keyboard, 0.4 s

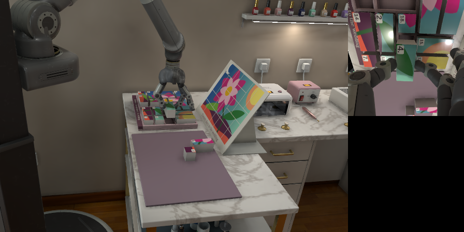R 22 614 1355, 0 100 1, 99 0 17, 33, tips 0 -30 175, 30 95 176, 0 26 177, -30 95 176. Base. Camera 717, 3 44 90, 100 -6 0

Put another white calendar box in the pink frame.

> d1 f18 s1 i4 q1 j1 x15
